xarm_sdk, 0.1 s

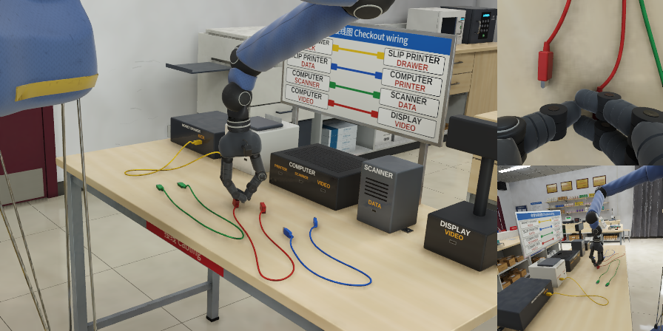R 617 -155 837, 8 -6 -100, -81 58 -10, 0, tips 0 -11 175, 15 4 176, -15 4 176. Base. Camera -562 -1204 1426, 72 63 -31, 67 -74 4
arm.set_servo_cartesian([617.1, -155.4, 836.6, -174.4, -0.1, -125.7])
arm.set_gripper_position(0)
arm.move_thumb(0.0, -10.6, 175.4)
arm.move_index(15.2, 3.9, 176.2)
arm.move_middle(-15.2, 3.7, 176.3)
base.move(0.0, 0.0, 0.0)

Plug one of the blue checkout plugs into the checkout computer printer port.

arm.set_servo_cartesian([617.7, -139.8, 857.1, -173.1, -0.2, -125.7])
arm.move_thumb(0.0, -9.4, 174.9)
arm.move_index(15.2, 6.8, 177.6)
arm.move_middle(-15.2, 6.5, 177.1)
base.move(0.0, -0.1, 0.0)
